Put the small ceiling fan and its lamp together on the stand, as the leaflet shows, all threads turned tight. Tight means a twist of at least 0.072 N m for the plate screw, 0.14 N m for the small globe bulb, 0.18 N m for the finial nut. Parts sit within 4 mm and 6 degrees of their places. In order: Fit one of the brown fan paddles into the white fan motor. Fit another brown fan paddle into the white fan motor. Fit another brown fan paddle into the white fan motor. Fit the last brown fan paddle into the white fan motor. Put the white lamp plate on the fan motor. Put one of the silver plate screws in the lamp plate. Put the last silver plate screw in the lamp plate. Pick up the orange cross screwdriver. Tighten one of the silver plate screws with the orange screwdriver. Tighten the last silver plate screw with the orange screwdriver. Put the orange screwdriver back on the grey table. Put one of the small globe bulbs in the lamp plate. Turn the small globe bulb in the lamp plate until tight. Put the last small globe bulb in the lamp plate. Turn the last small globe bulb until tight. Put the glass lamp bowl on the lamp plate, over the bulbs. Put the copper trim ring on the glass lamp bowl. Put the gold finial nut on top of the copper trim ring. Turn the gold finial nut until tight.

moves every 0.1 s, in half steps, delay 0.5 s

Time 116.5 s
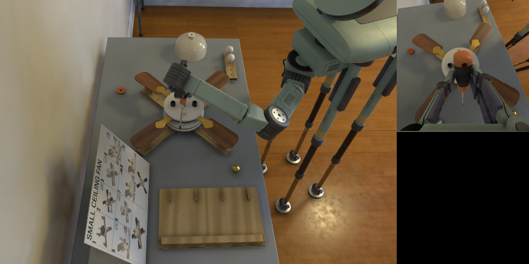C552 R495751491508585552599500485032e570739447

R503498517467500504500
R502498514471500504500
R502498510480500504500
R501498507488500503500
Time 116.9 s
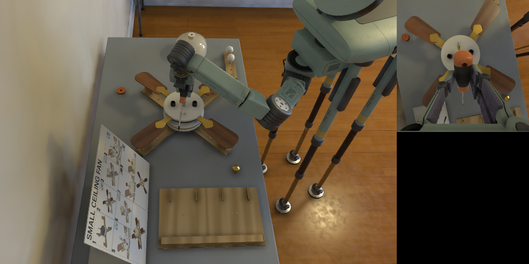C552 R496751493504596528599500485032e571730450

R500500504
hold
R500500500
hold
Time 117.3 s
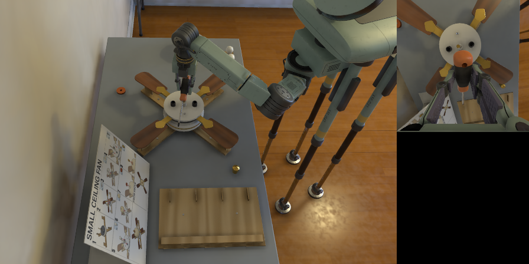C552 R496750496501600504599500485032e571721455

hold
R500494500
R500488500
R500482500509498500500
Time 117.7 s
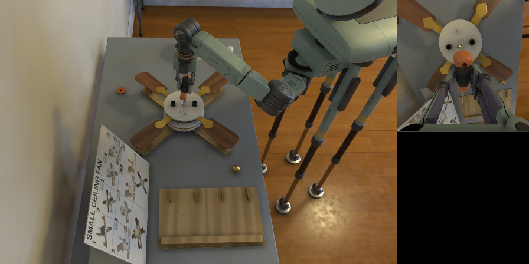C552 R496750497500600498599500485032e570719456

R499480497521496502500
R496482494539492503500
R495486491554490504500
R496494489564488502500
R494498490570486503500
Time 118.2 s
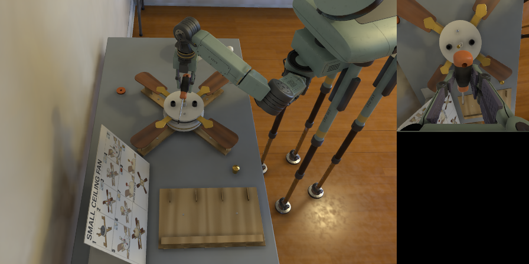C552 R496749497500600499599500485032e570719456

R494500490572486502500e521594457
R494500488573488500500e522598464
R494500488572490497500
R494502488571492496500
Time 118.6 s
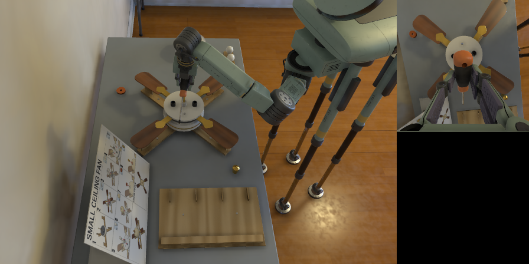C552 R496745496497595530599506492032e573726451

R496508489560494496500
R499514493546496498500
R500518496530498499500
R503520499514500498500
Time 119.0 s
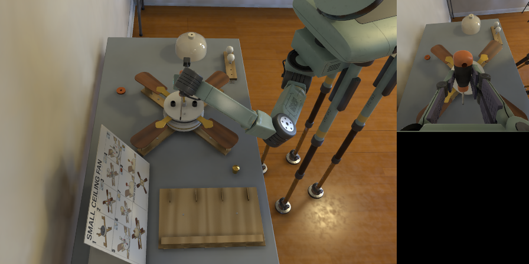C552 R494745493492568573600507505032e577745442

R502516501504500500500
R502510501
R500506500
hold
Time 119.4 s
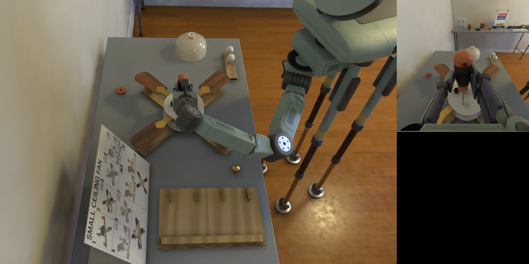C552 R494748491490532594599500511032e580770440

hold
hold
R503500499
hold
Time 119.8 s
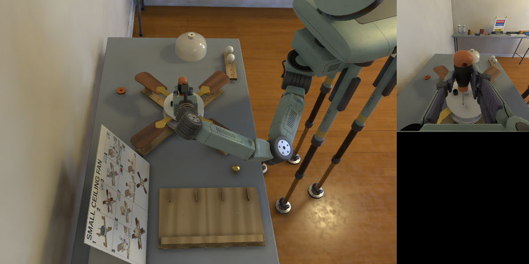C552 R494750491490530595599500511032e581772440

R507500499503500499500
R510502498
R512502499503500499500
R512502499502500501500
R509504500502500501500
R504506500
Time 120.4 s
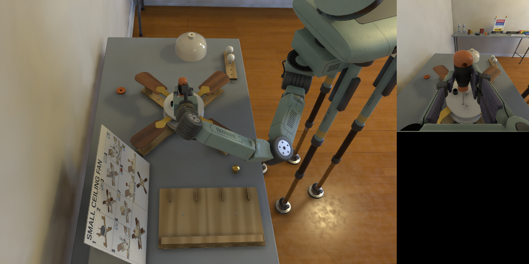C552 R494750491490530595599500511032e581772440

R502508501
R500510500
R501510498
R501508498
